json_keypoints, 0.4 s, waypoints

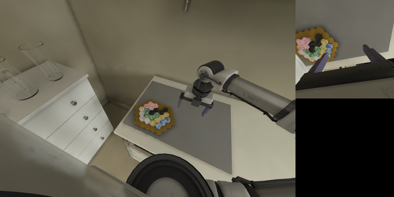R 622 -43 179, 1 0 -100, -3 -100 0, 110. Base. Camera 242 31 624, 61 26 -75, 40 -92 0
{"arm": {"points": [621.6, -42.7, 299.1, 624.4, 21.8, 179.0, 620.0, -107.8, 179.3]}, "base": [0.0, 0.0, 0.000]}

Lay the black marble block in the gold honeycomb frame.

{"done": true}
